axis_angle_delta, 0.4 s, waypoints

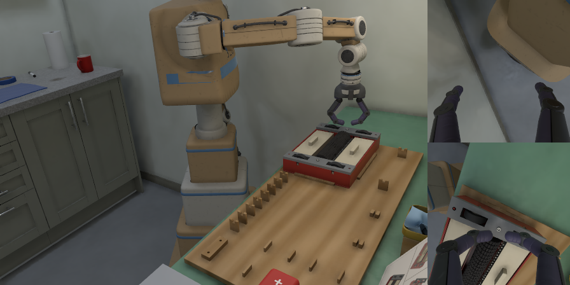R 477 -143 903, 0 0 -100, 99 -14 0, 19, tips 0 -18 130, 0 18 130. L 47 333 463, 9 0 -100, -76 -65 -6, 126, tips 0 75 146, 0 -74 147. Base. Camera 194 -1277 1409, -13 89 -43, 99 10 -9

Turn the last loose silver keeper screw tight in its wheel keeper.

right position: 0.0 0.0 1.4; rotation: -0.58 0.82 -0.03 0.2; gripper: 1.9; thumb: 0.0 0.0 0.0; index: 0.0 0.0 0.0
left position: 0.0 0.0 0.0; thumb: 0.0 0.0 0.0; index: 0.0 0.0 0.0
